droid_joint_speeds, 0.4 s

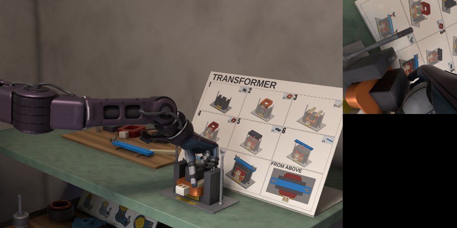R joints 76 67 -79 63 77 -44 -23, 579 -522 56, 10 -40 -91, 97 26 0, 54, tips 12 -7 104, 13 82 106, 5 38 53, -9 36 47, -18 35 43. Torso joints 582. Base. Camera -58 -1426 454, 50 84 -22, 86 -51 1

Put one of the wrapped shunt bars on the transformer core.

[0.00, 0.00, 0.00, 0.00, 0.00, 0.00, 0.00, 0.29, 0.001, -0.043, -0.008, -0.002, 0.049, -0.005, 0.000, 0.000, 0.000, 0.000, 0.000, 0.000, 0.000, 0.000, 0.000, 0.000, 0.000, 0.000, 0.000]
